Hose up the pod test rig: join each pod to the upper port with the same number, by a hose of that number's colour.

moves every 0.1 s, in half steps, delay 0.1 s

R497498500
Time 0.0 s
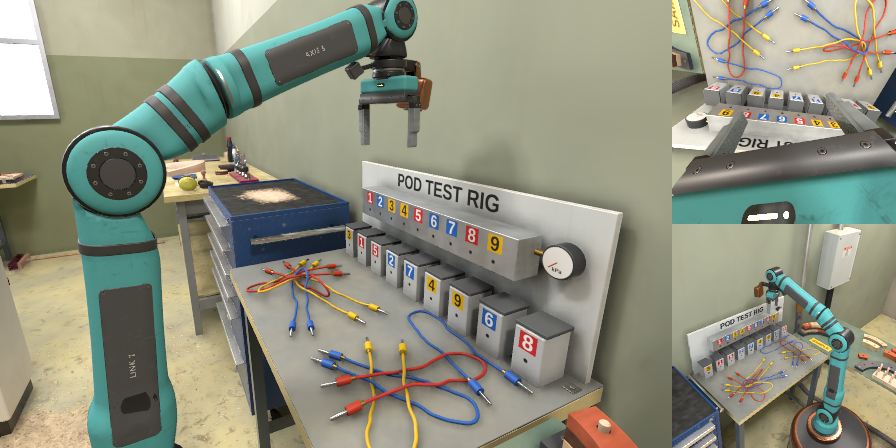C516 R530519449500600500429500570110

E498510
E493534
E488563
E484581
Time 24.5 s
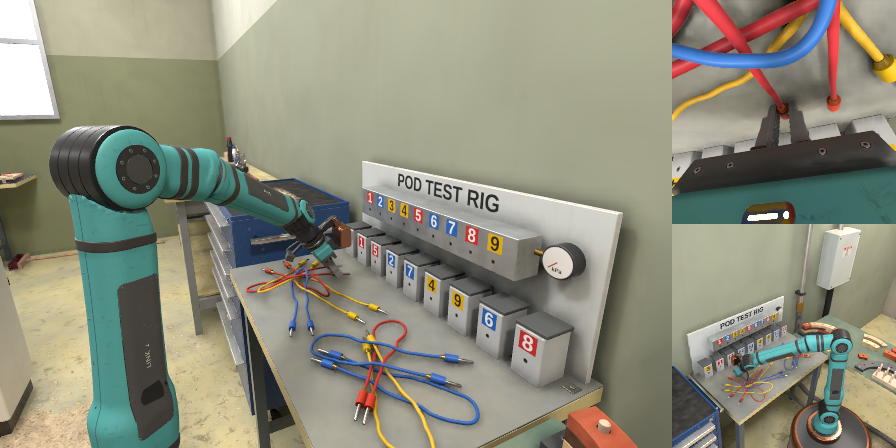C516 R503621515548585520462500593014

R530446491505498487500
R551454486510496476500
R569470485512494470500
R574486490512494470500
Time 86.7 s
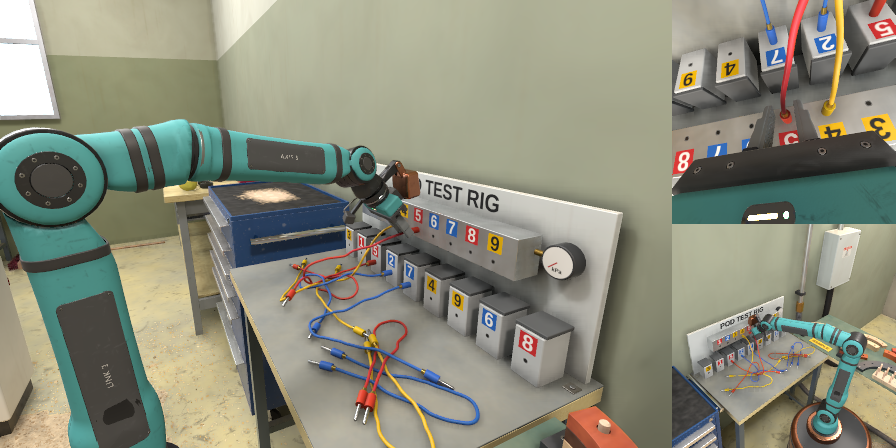C516 R547576477558577527458500591027

R452448500500494500500
R427436515500484500500
R411444536500472500500
R405460551500462500500
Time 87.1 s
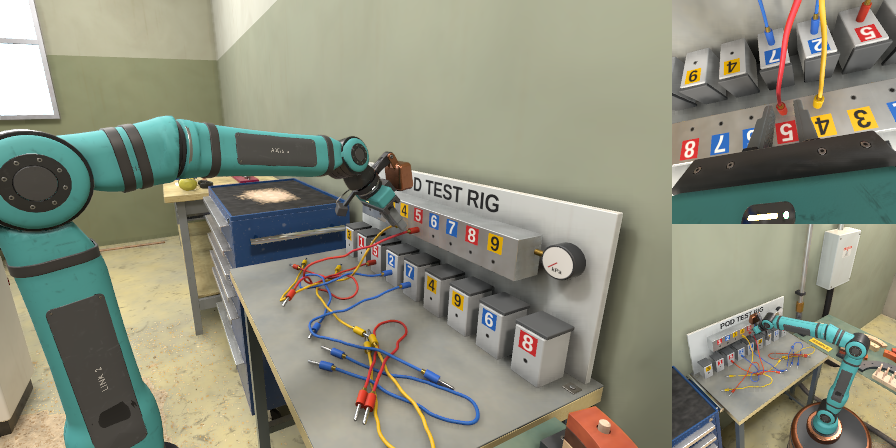C516 R541570478557577529456500590027

R406482560500456500500
R412498563500454500500
R415510564502454501500
R418516562502454501500
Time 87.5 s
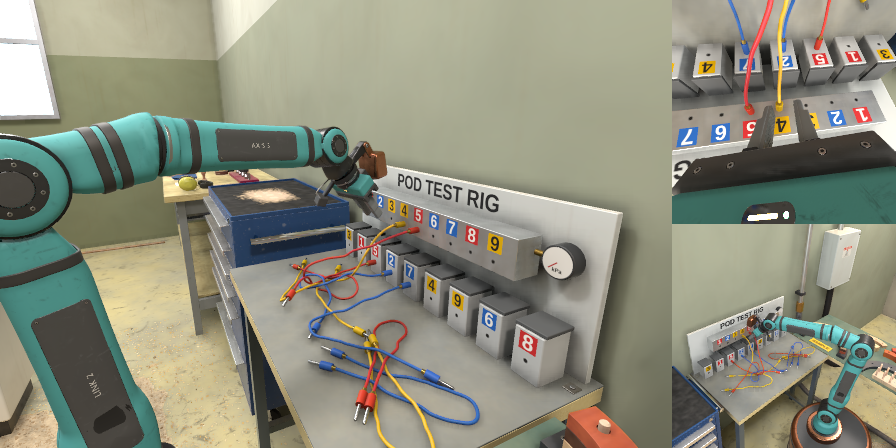C516 R526565487550577540437501577027

R419524561501454501500
R420532561501454501500
R420540561501454502500
R423550561503454500500
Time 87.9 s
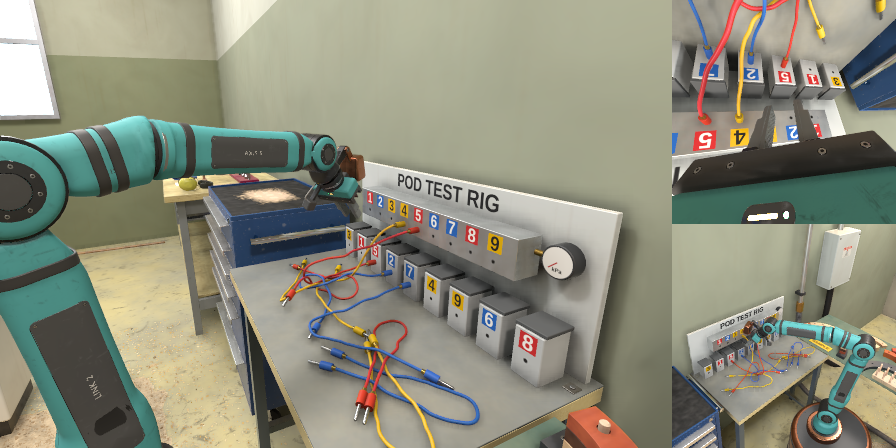C516 R512569497538577552419500558027

R426560556502456499500
R439566547500462500500
R456558533500470500500
R475536518
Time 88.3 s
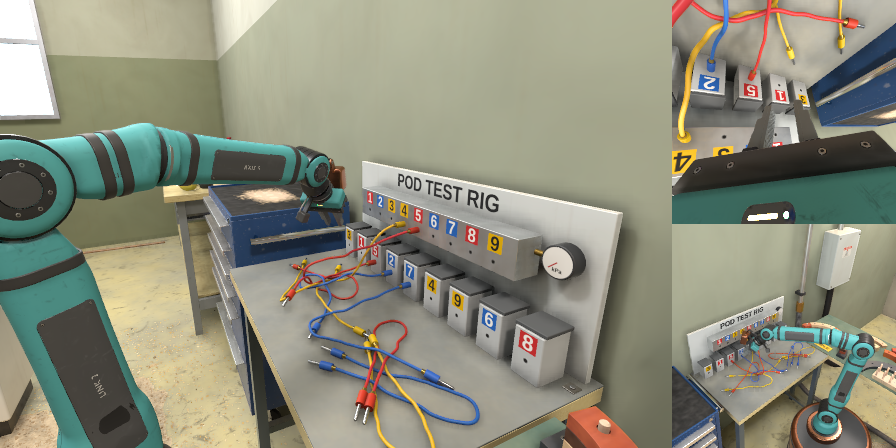C516 R500578507524576560407501537027

hold
hold
R497500499
hold
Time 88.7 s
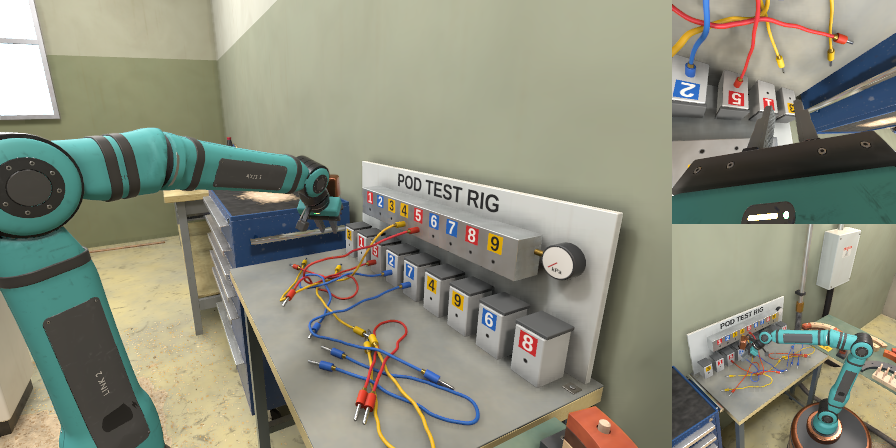C516 R497583509519576562404501530027

hold
hold
R485500492495512504500
R471502486489524505500
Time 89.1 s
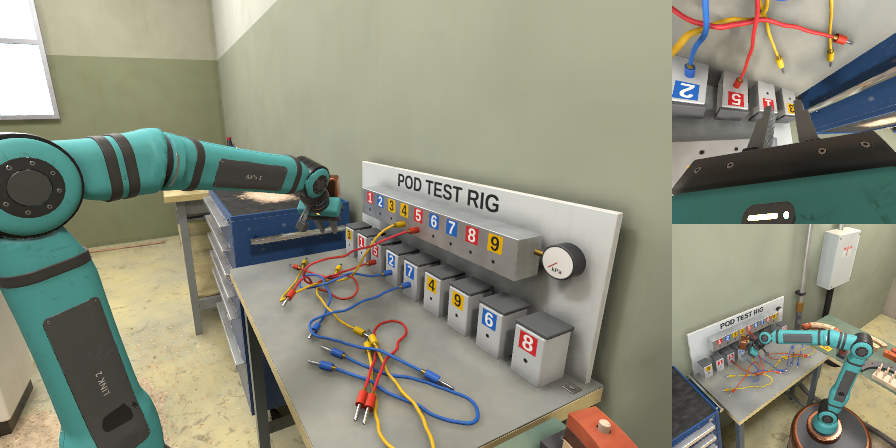C516 R497583509519577561405500530027

R460504481485534507500
R459504481484538508500
R462504482484538509500
R462504481485538510500
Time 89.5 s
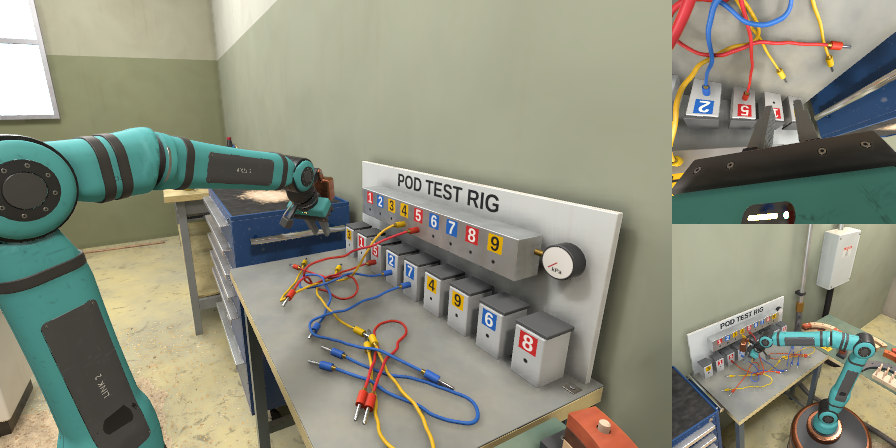C516 R491584506526582551412499547027

R459504480484538509500
R457504480485536510500
R468502486490526507500
hold
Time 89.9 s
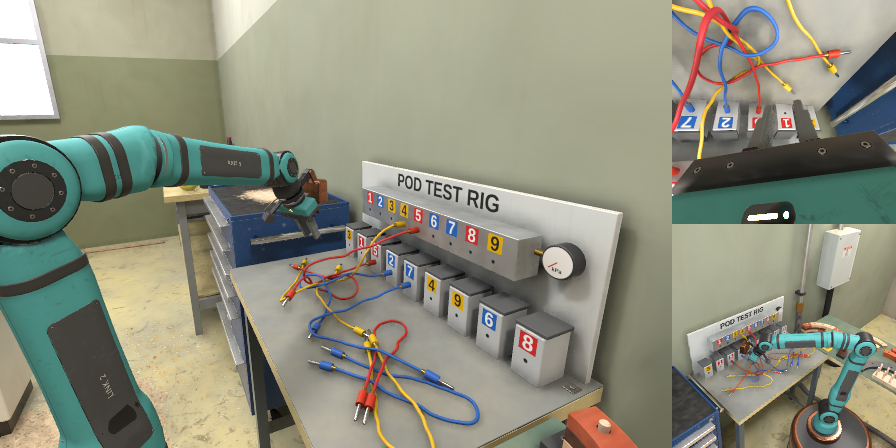C516 R485585504531587537424500565027

R493498495498506501500
R497498497
hold
hold
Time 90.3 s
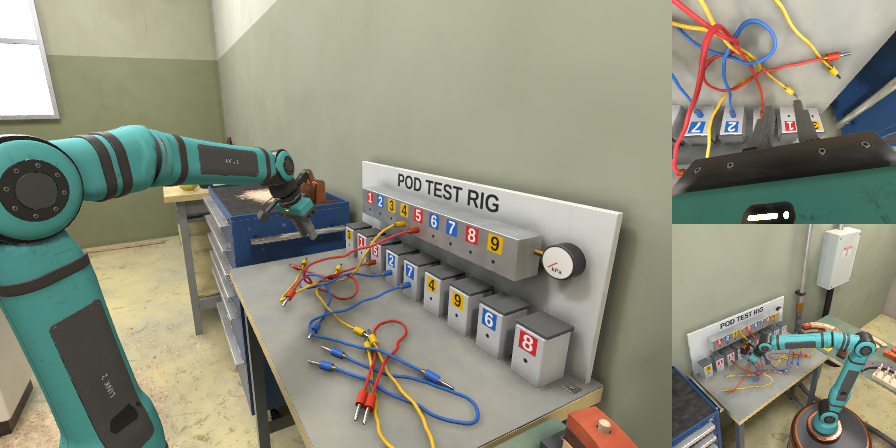C516 R483585503532588535427500568027

R520512522501494499503
R541524547503490497500
R562542571504484496500
R569552581505480496500
R568564578509474495500
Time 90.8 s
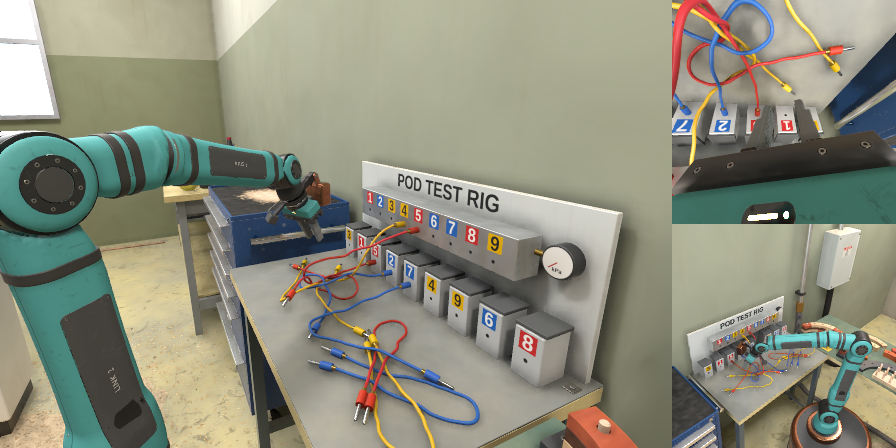C516 R489589509531588537423500564030

R562576576511472494500
R552588561512470493500
R540594550512472492500
R526588531510482494500
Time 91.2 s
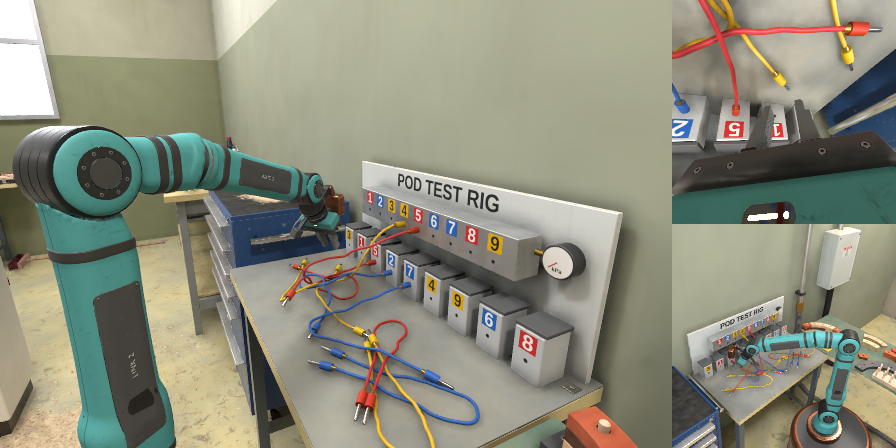C516 R499601522527585546414499552030

R514576517511490494500
R506562508509498495500
R504548503507500496500
R503536501505500497500
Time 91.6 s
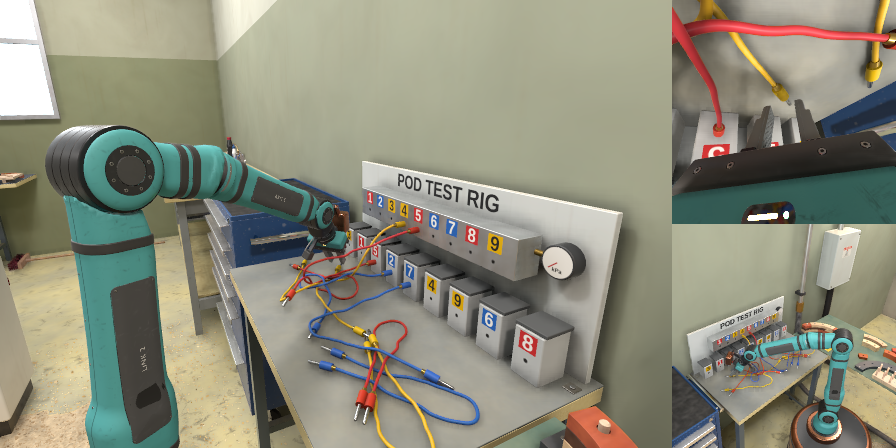C516 R503614527525582552410500544030

R499528498
R499516498
R499506498502500499500
hold
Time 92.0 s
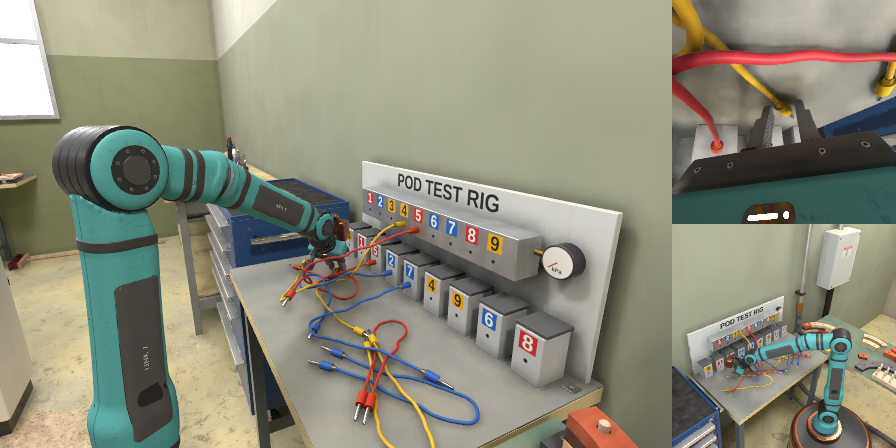C516 R503621527527580554410500544030

R499500498500500500470
hold
hold
hold
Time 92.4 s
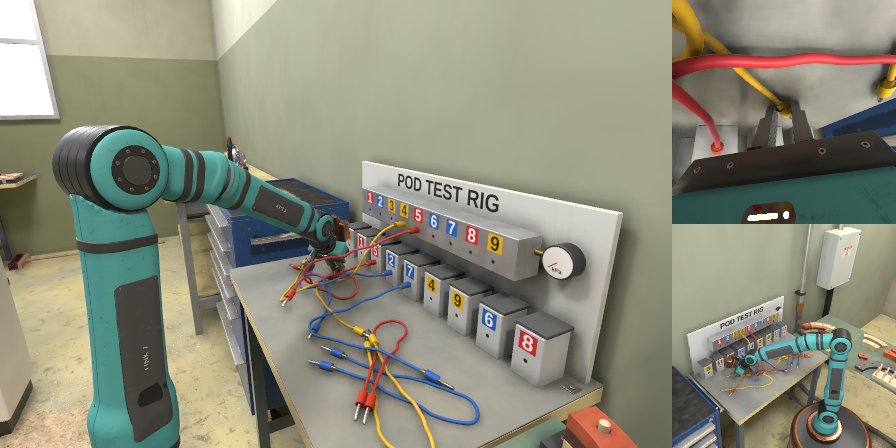C516 R503621527527579554410500544015

hold
hold
hold
hold
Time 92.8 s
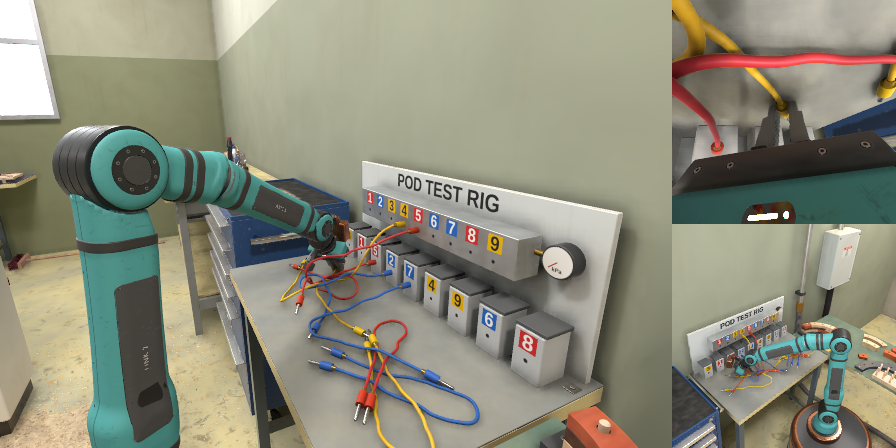C516 R503621527527580554410500544014

R497476504500502500500
R495454512500508500500
R488444526500520500500
R484450539502532499500
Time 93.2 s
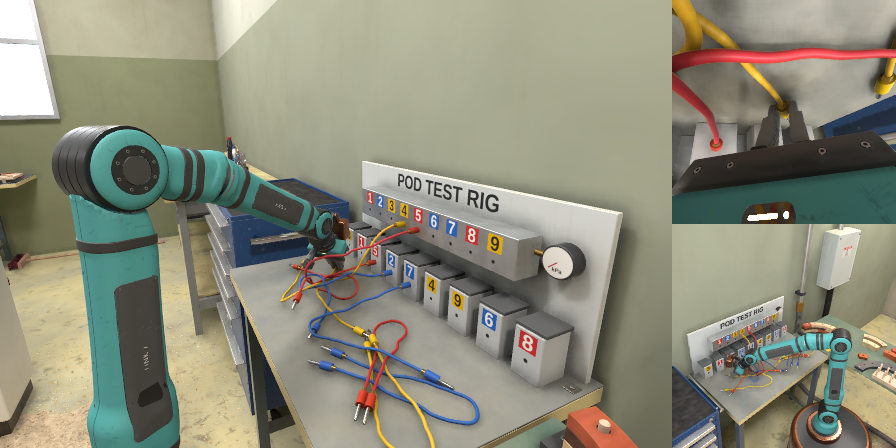C516 R503619528527580554411500545014

R483468548502540499500
R483480553502544499500
R484488550502544499500
R484490551502544499500
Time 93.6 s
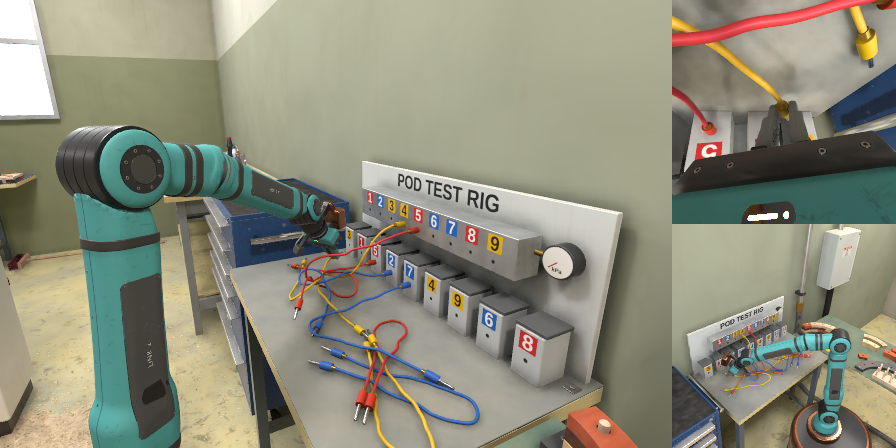C516 R501613535538580547422500562014

R486494550501544499500
R488496552501546499500
R493500554501546498500
R501502556501544498500
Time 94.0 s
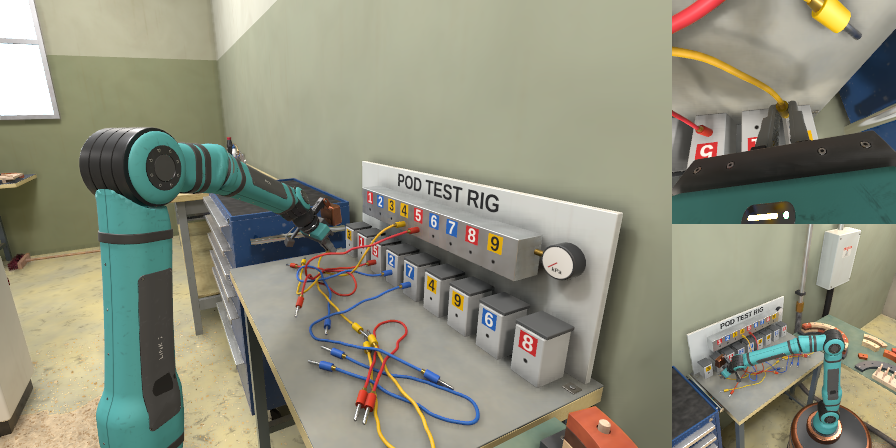C516 R498612544549579537440500580014

R510506554500532500500
R519508548500518500500
R518504531500508500500
hold
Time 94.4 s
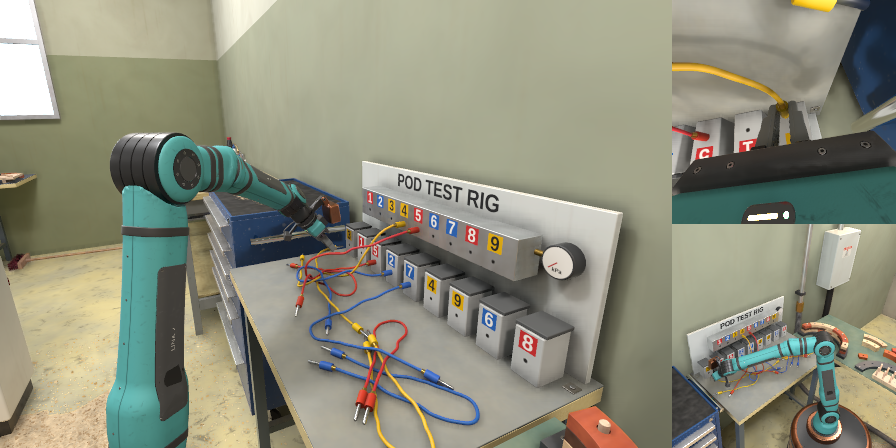C516 R499613553555579526457500590014

R504498502
hold
hold
hold
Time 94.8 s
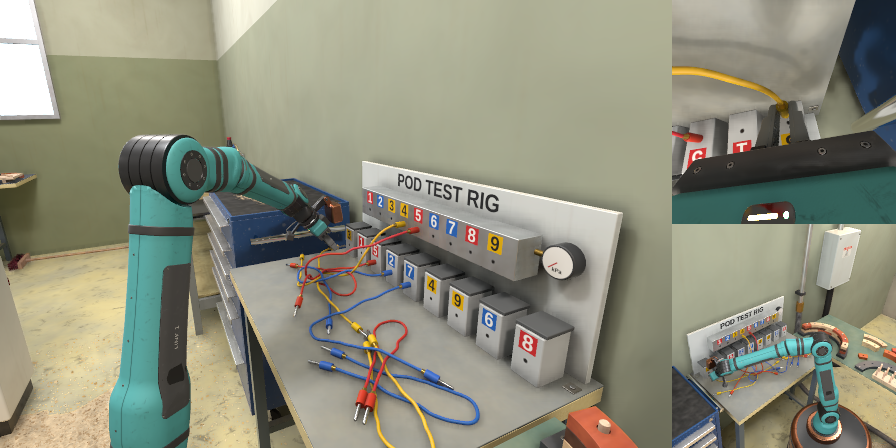C516 R501613555556579525458500591014

hold
R502496496
hold
hold
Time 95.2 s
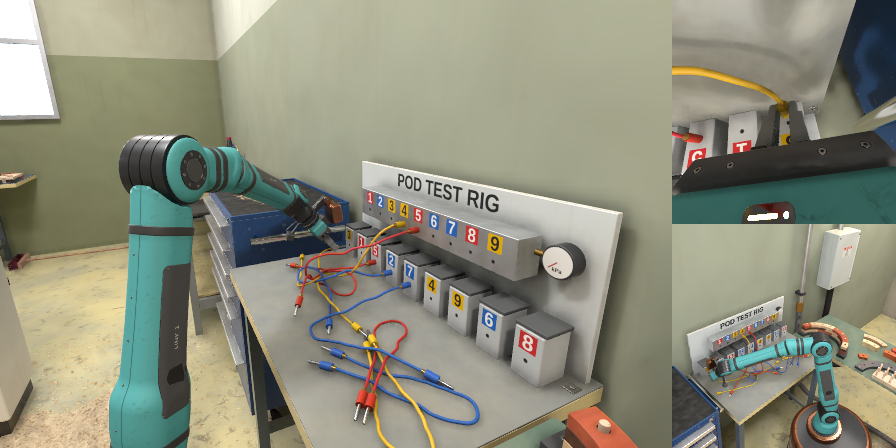C516 R501614555556579525458500591014

hold
hold
hold
R506496501
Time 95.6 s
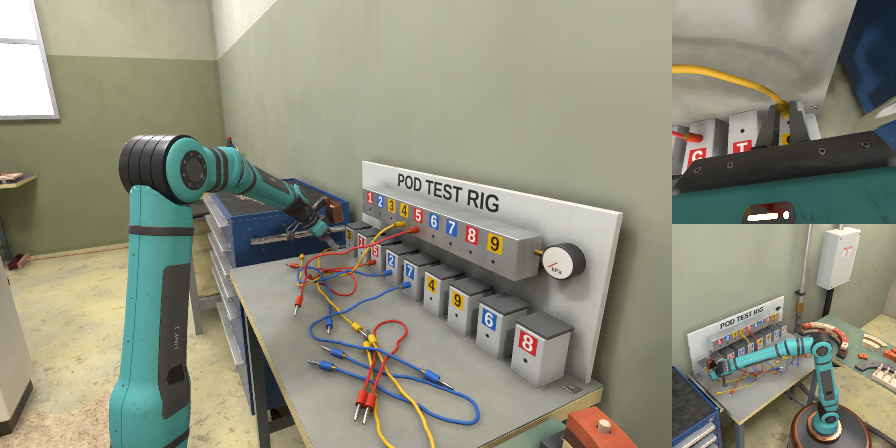C516 R501613555556579525458500591014

R514496504501500503500
R520496505
R522496506
R523496508
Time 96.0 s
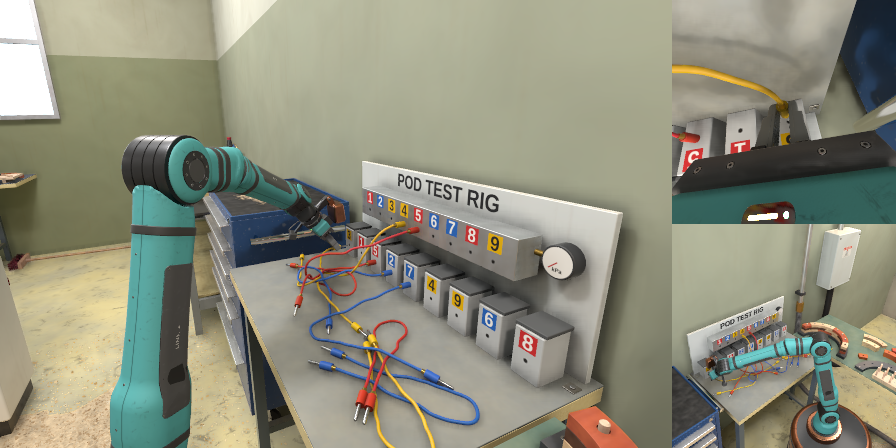C516 R503613556555580526458500591014

R526496510501500498500
R529498509502500496500
R531498510
R531498510502500496500
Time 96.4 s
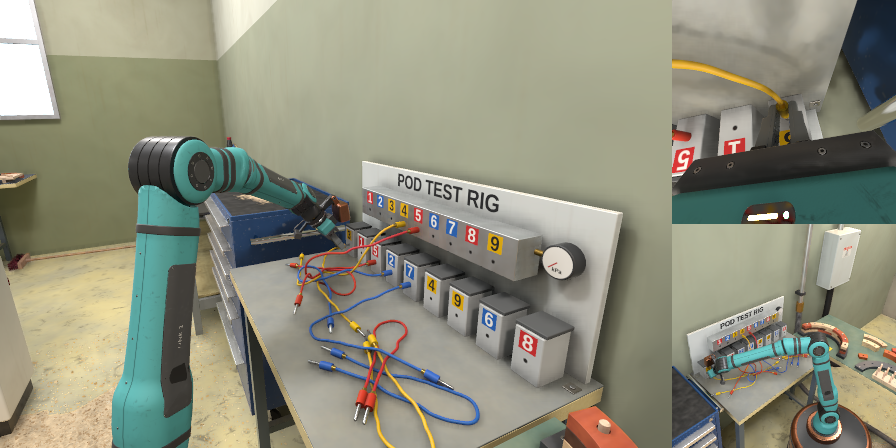C516 R507613557555579526458500591014

R536498512503500495500
R534498512
R536498512
R532500513
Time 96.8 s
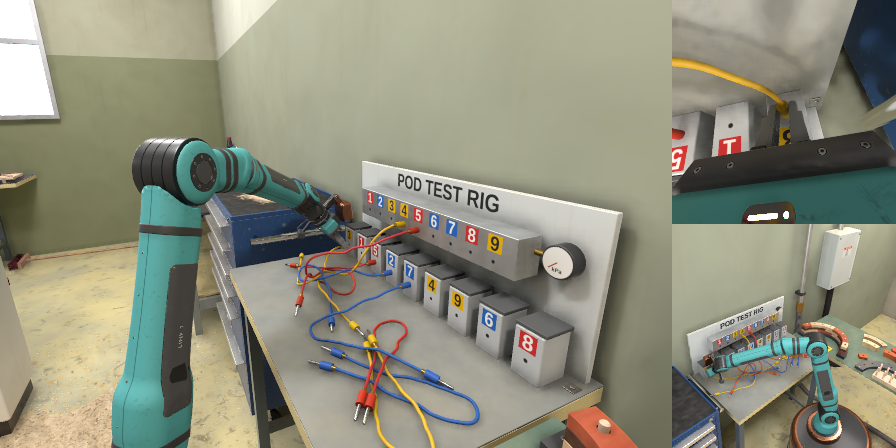C516 R510613559556579526458500591014

R525500507
R522500506503500493500
R520500505
R512498503504500497500
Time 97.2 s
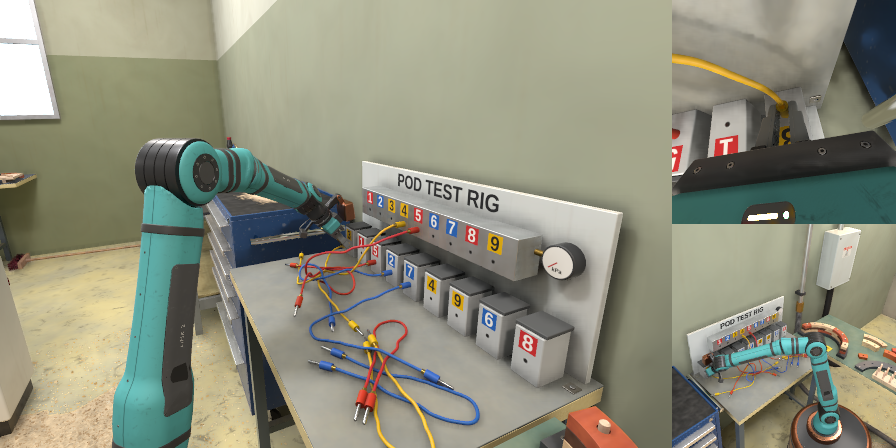C516 R511613560555579526458500591014

R503498499502500501500
R497496496499500502500
R495496496499500502500
R495496496
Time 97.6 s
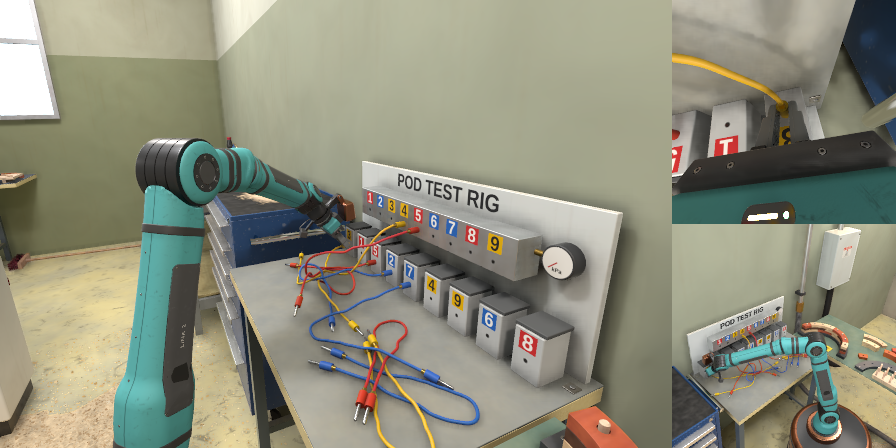C516 R511613560555580526458499591014

hold
hold
R498496495499500502513
hold
R497496496
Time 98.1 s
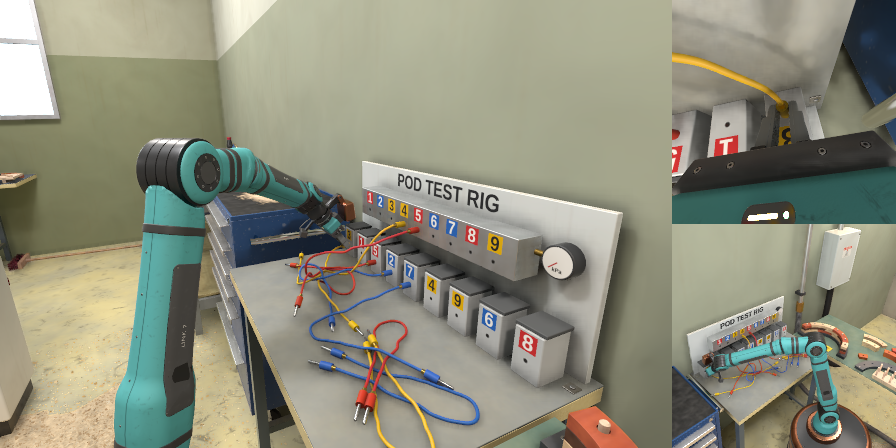C516 R511613559554580526458500591024

hold
R497494496
R484476488
R468454478501498498500
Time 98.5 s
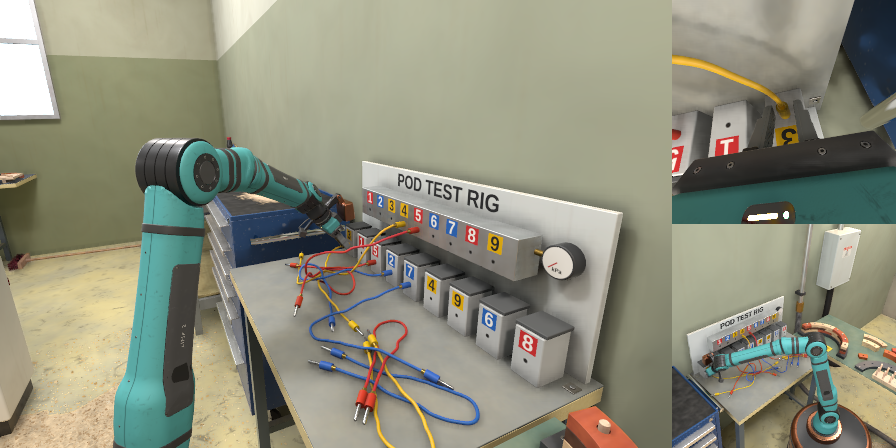C516 R510613559554580526457500590027

R458446471501486498500
R456452471500470500500
R461464474500458500500
R465472476500454500500
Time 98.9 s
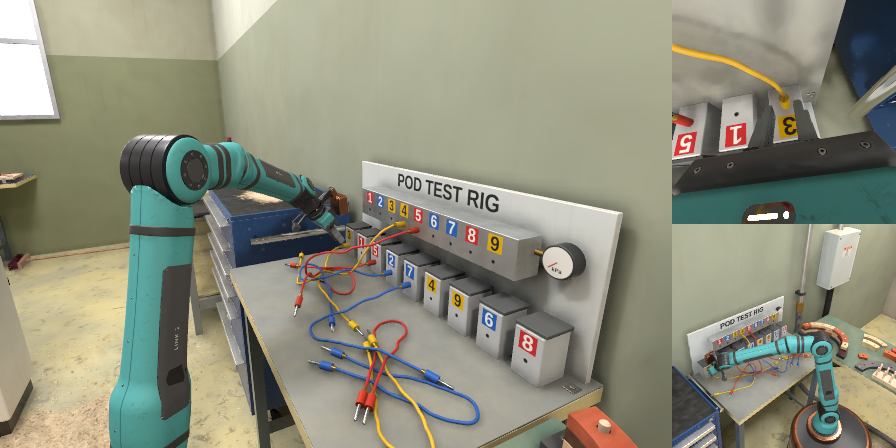C516 R504606556553580529452500587027

R467478477500452500500
R468480476500452500500
R470482474502452501500
R470484476501452501500
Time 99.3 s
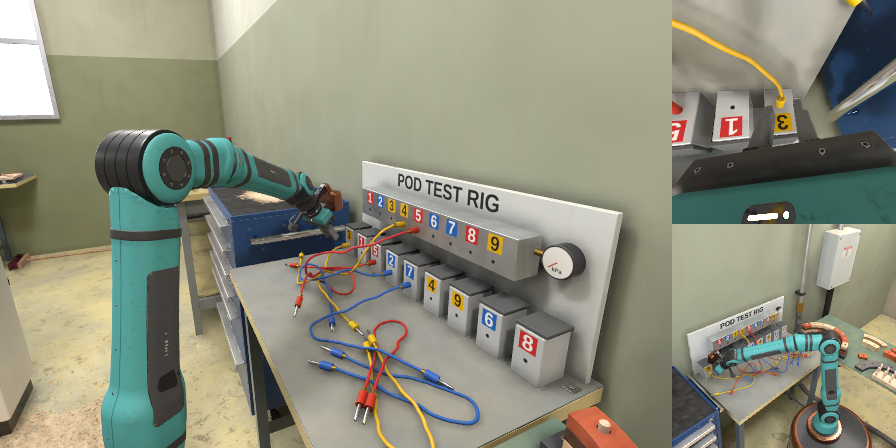C516 R499602552543580542430500571027

R470486476501450501500
R470486478500450500500
R472486475500450500500
R470488475500452500500
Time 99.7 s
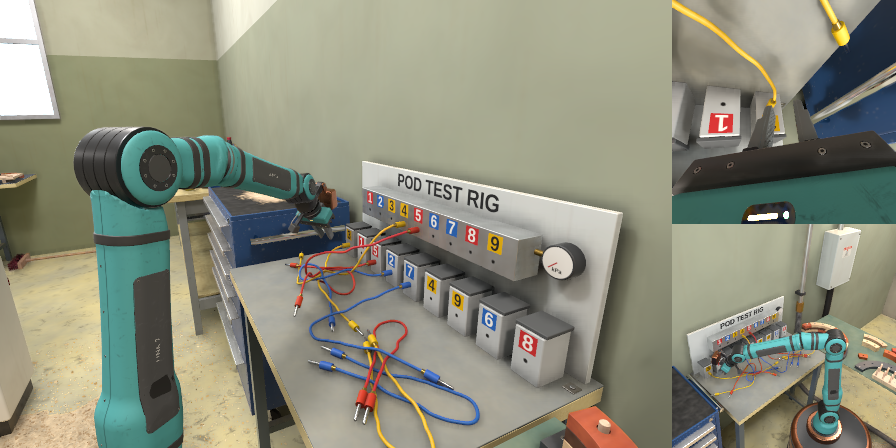C516 R494600549529580552413500549027

R470488474500452500500
R471488475500452500500
R471490474500450500500
R471490472500450502500
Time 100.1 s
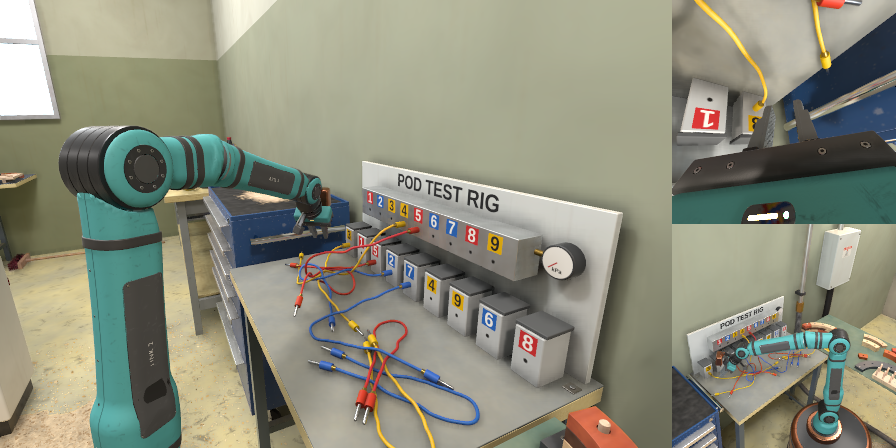C516 R489599545514580558403500523027

R469490471500450502500
R469490471500452500500
R469490471500452500500
R469490470500452500500
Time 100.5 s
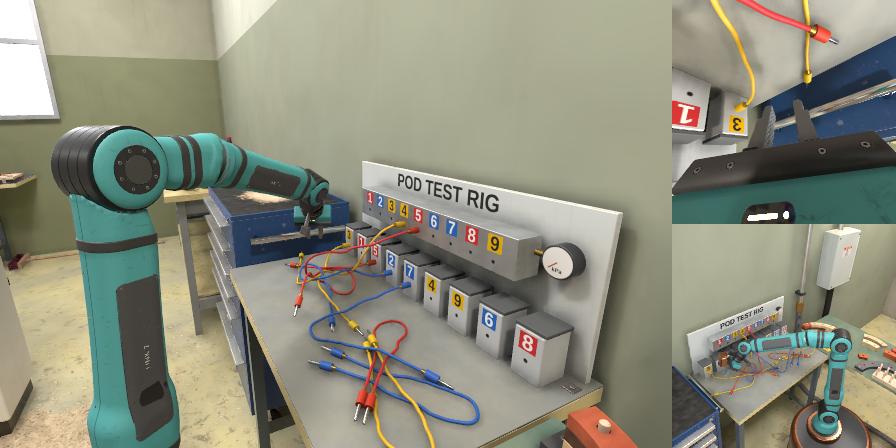C516 R484598541499580560400500498027

R468492468500450500500
R468492465500450500500
R466494464500450500500
R466494463499452502500
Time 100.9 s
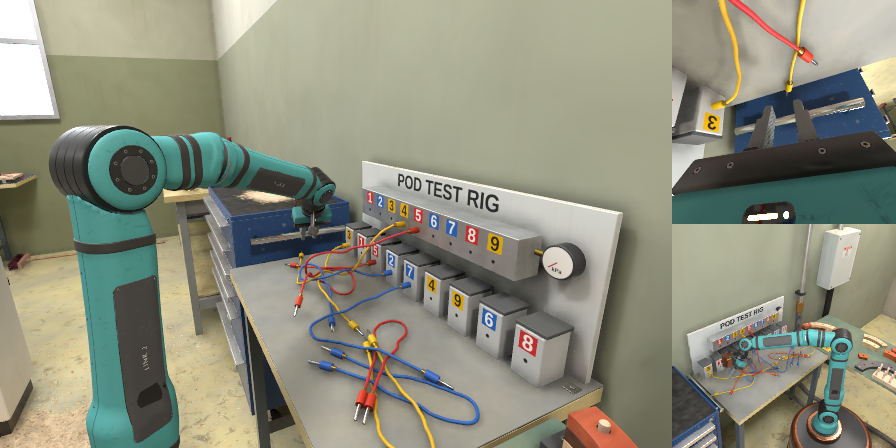C516 R479596535481580557405500467027

R468502462499452502500
R471510465499454502500
R478510475500466500500
R488506486
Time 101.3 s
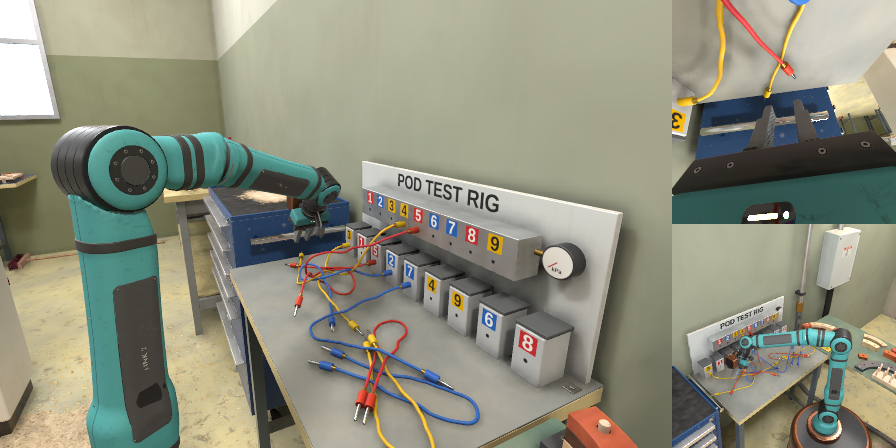C516 R473597529466580549418500443027

hold
hold
hold
R483518517500492503495
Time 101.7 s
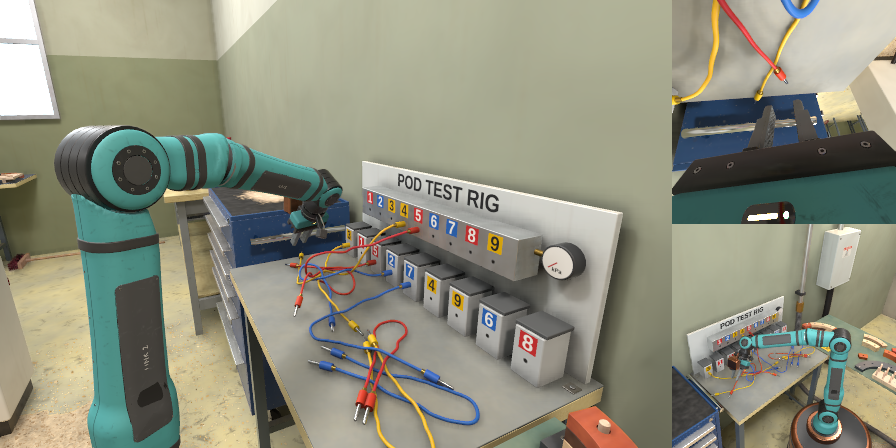C516 R472598528462580546423500436027

R468538536500482503500
R459564546500472503500
R460576542501468501500
R471576527501474501500
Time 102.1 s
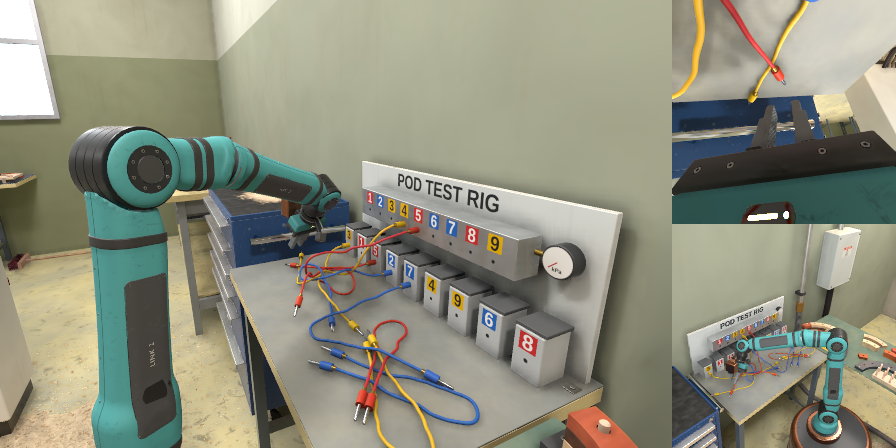C516 R468603533458580543428499430022

R481568515501482501500
R491554505
R496544501
R497532500
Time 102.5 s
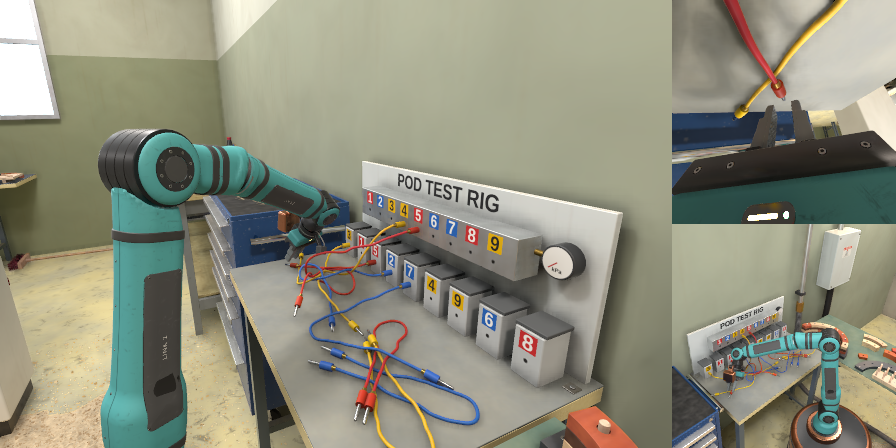C516 R464615537452579538438499422022

R500526497
R505516493
R513508487
R518500484
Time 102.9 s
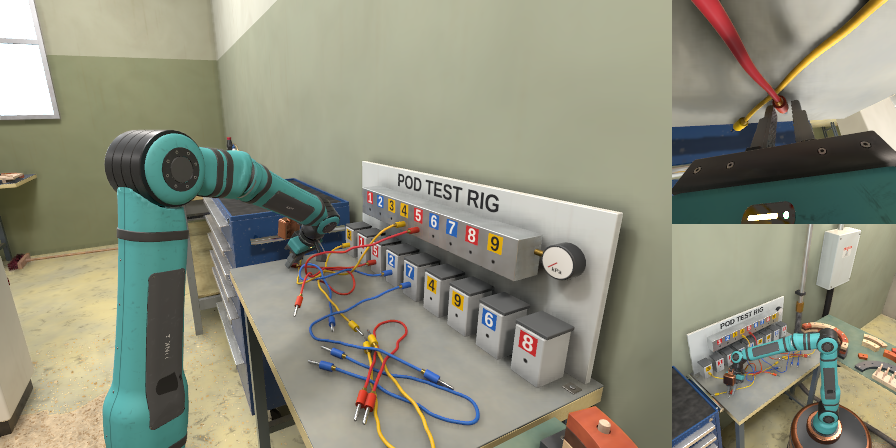C516 R464621537452579537438499422022

R519498482
R516498488500500500478
hold
hold
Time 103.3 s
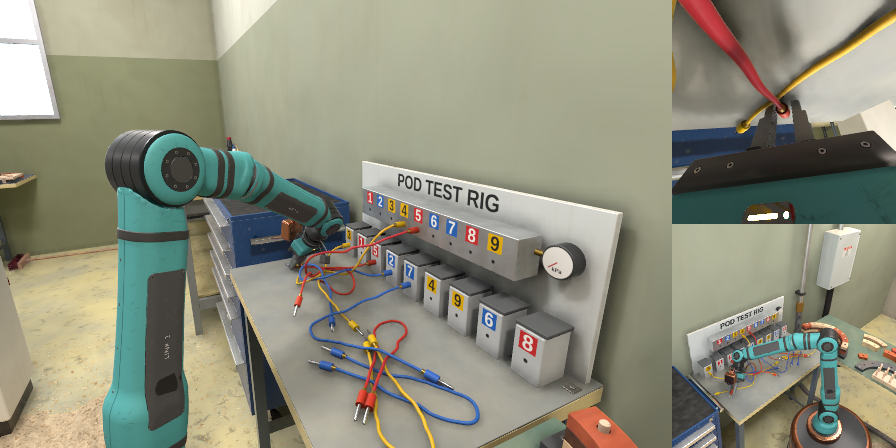C516 R467621534452579538438499422020

hold
hold
hold
hold
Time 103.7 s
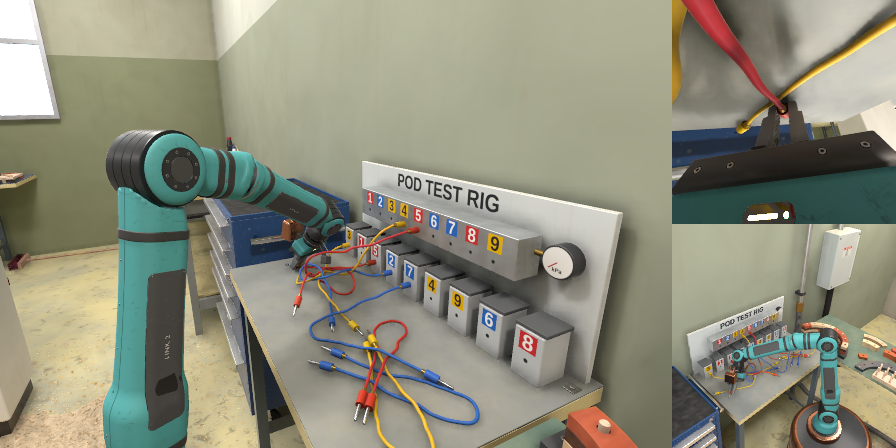C516 R467621534452579538438499422014

R502470499
R504442499500502500500
R508424501500512500500
R508426501501524502500
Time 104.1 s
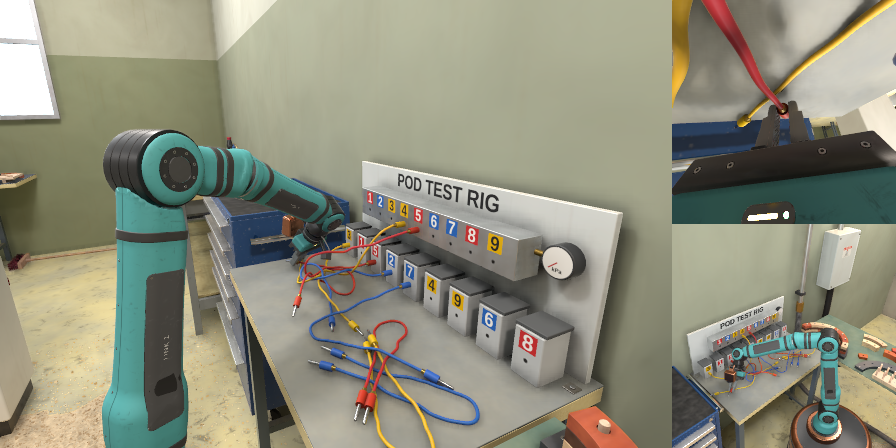C516 R468618534452579538438499422014

R513438503501536502500
R515450502504542502500
R518458502504546501500
R521464500504548501500
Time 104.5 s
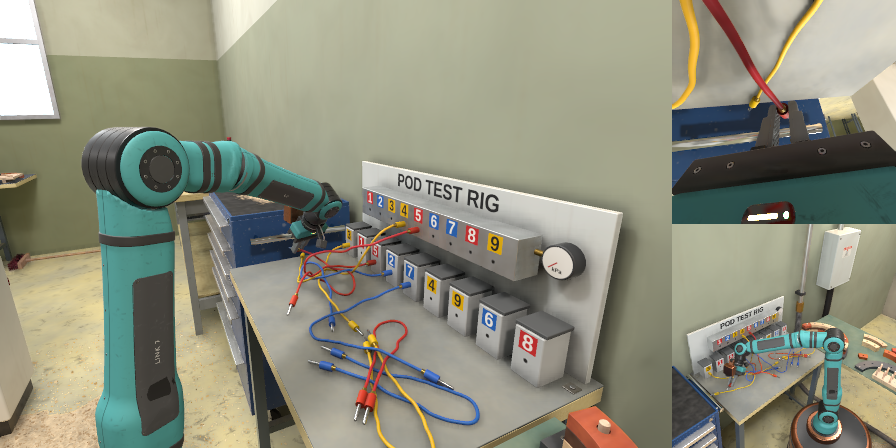C516 R470606535459578547423499436014

R526468500504548501500
R529472500502548501500
R532476500502548501500
R533478501504548500500
